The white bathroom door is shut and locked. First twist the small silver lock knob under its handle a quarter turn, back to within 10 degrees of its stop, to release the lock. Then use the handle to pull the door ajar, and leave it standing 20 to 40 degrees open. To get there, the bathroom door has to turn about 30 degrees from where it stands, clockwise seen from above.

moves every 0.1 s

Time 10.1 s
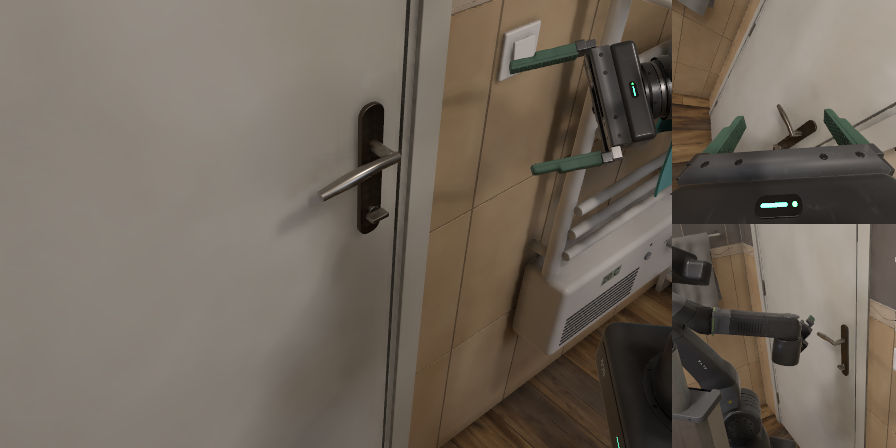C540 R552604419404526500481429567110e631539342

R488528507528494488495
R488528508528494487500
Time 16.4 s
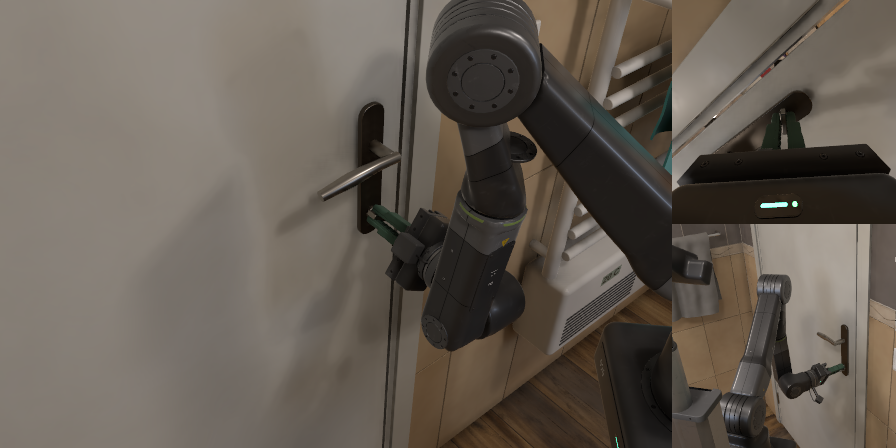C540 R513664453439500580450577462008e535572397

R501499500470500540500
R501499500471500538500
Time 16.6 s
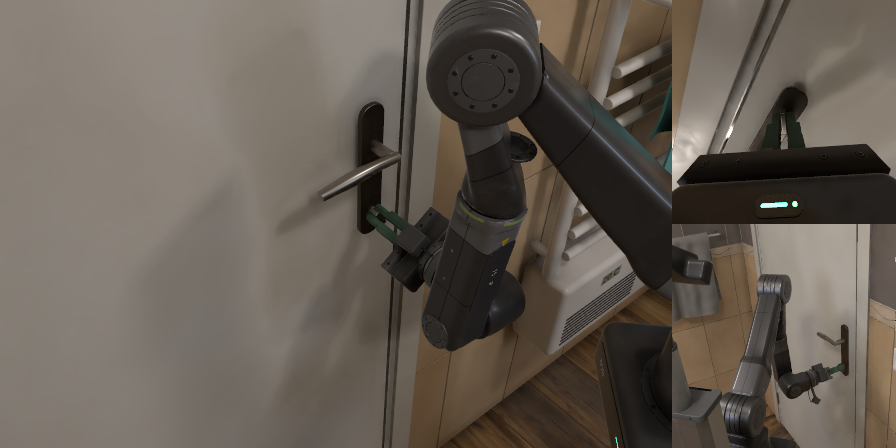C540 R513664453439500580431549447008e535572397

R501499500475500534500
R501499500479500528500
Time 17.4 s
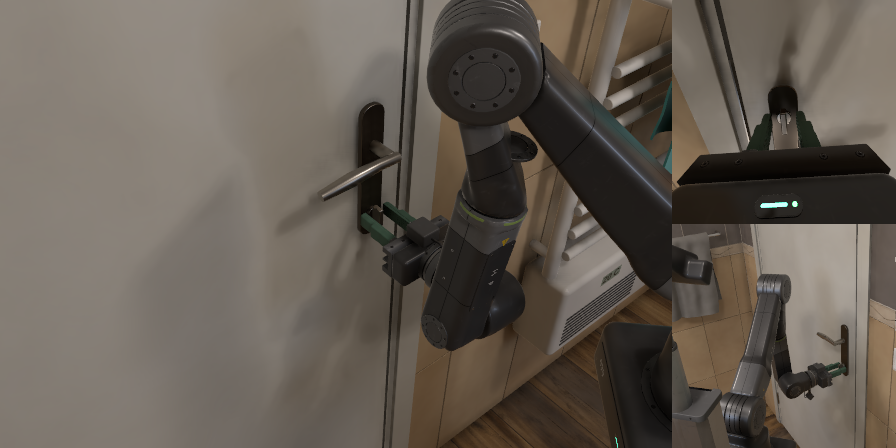C540 R513664453440501580420502440044e535571397

hold
hold
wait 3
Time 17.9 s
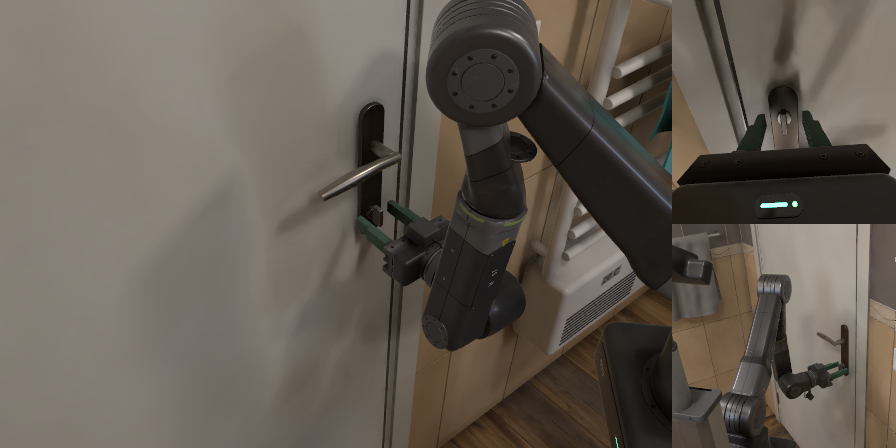C540 R513664453439500580421502439050e535572397

R506498493
R511497485500500501500
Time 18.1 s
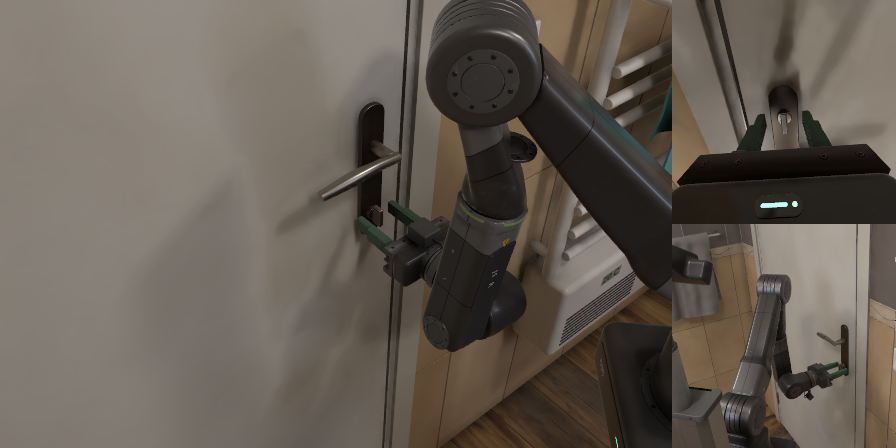C540 R514664452439501580420502439050e534571396

R514494476498500504500
R514491472494500509500
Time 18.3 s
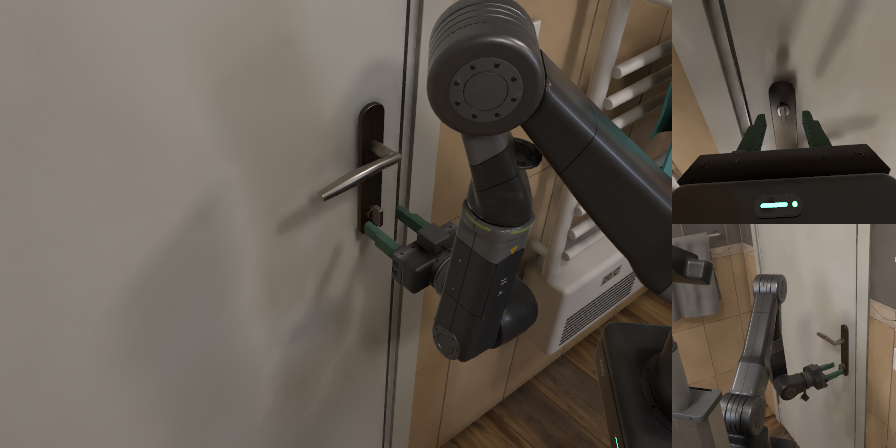C540 R517663447439500580420499439050e534571391

R510485472486500518500
R505480474480500526500
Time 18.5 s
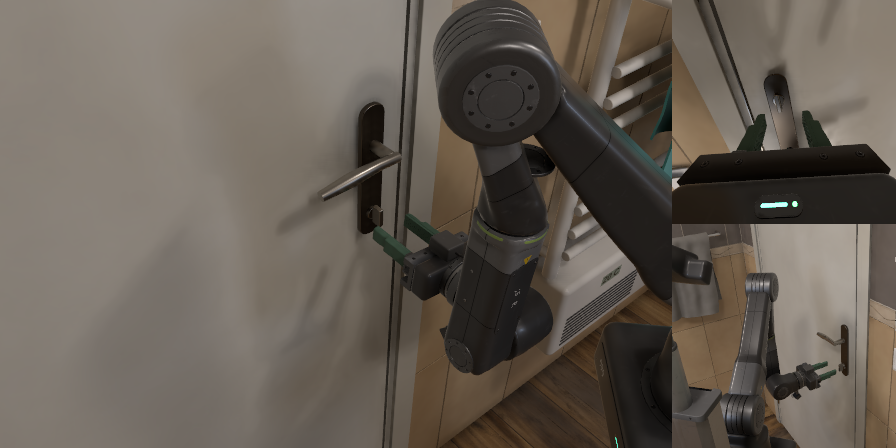C540 R519660441439500579422483440050e536568385

R501478479478500530500
R497478483477500530500
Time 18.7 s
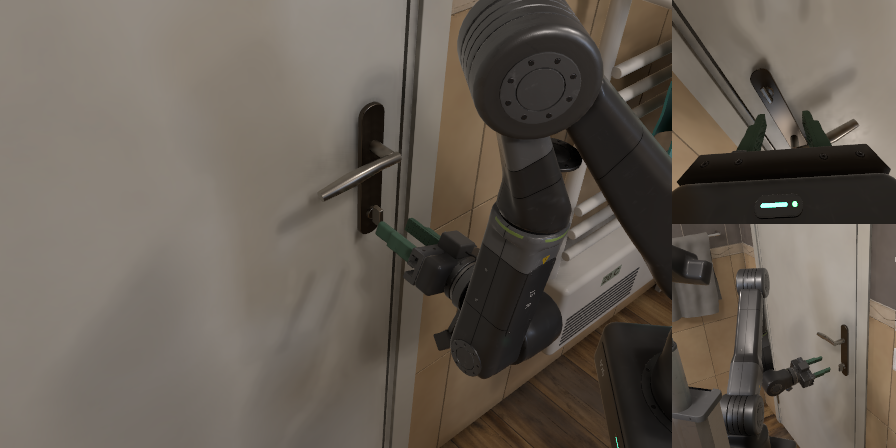C540 R519655436439500579428457445050e541563379

R494478487477500530500
R492478489477500530500
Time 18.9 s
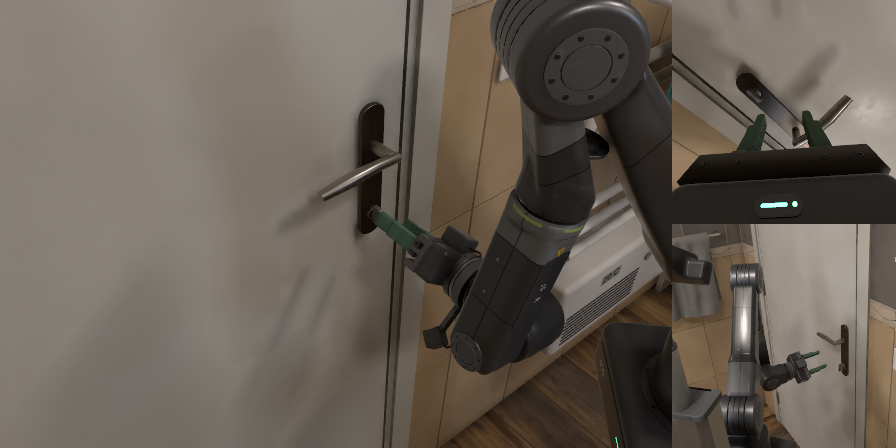C540 R518651433439500579441433455050e547557377

R490477491477500530500
R487475494478500530500
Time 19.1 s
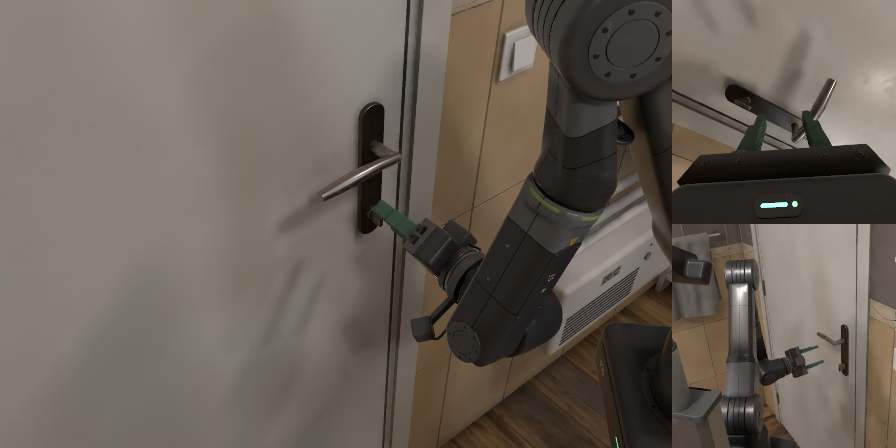C540 R516647431439500580454419465050e554552376

R480474501480500527500
R474474508483500522500
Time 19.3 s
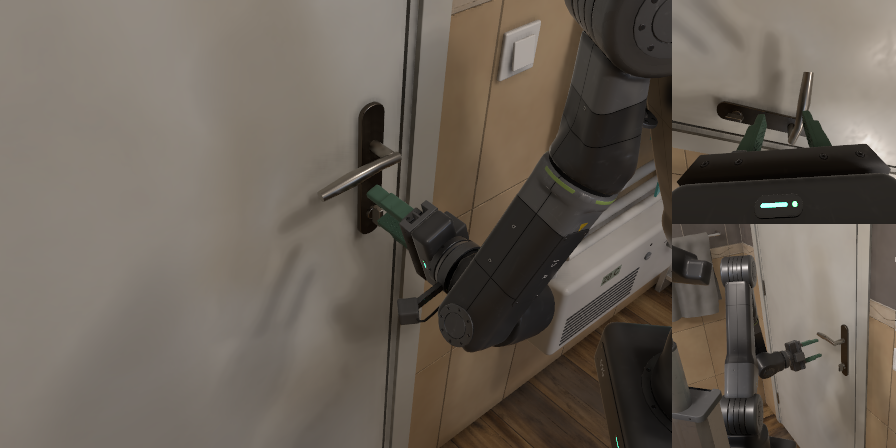C540 R511640431439500580478404483050e560547377

R473480517490500513500
R475488523
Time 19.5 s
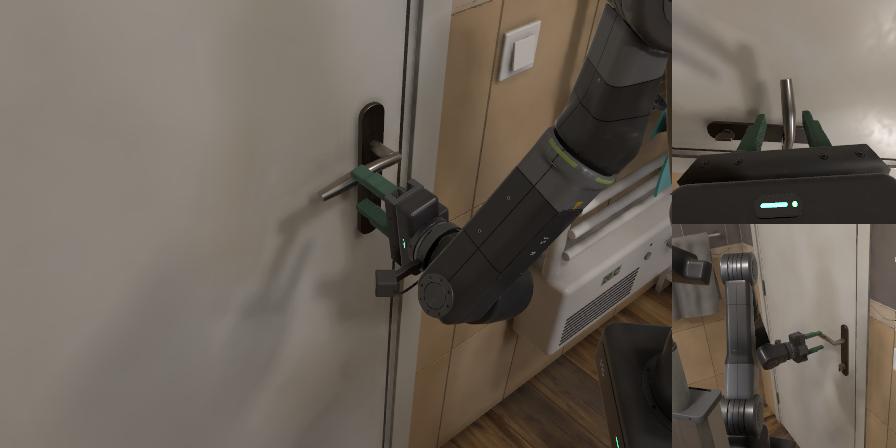C540 R507636433440500580488401491050e565545380

R480495522
R486498518500500500460
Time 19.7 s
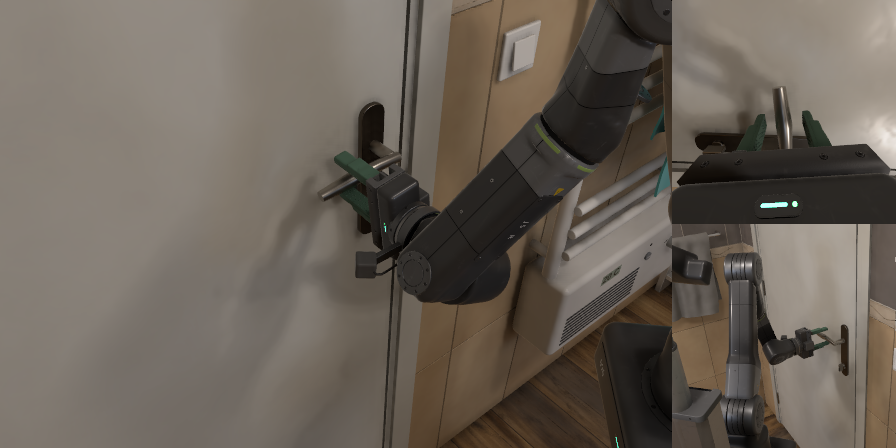C540 R501635438440500580489401492050e564545383

R492500512500500500460
R496500507501500500460
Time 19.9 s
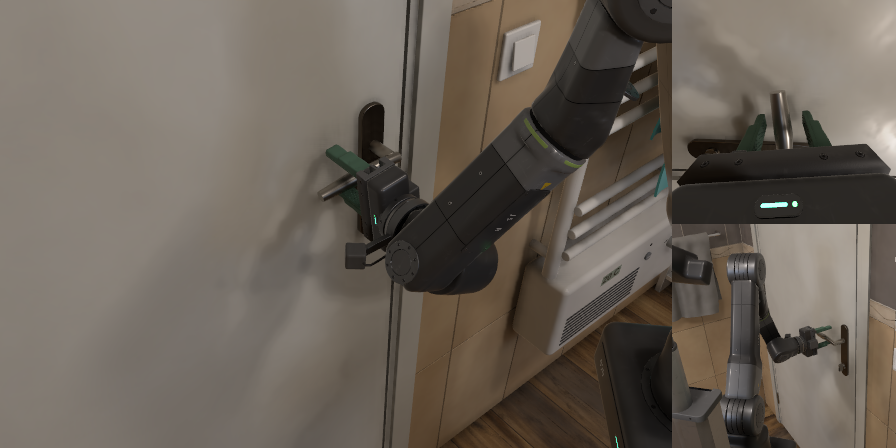C540 R498634442440500580489401492050e563545385

R499500502
R500499500500500500466
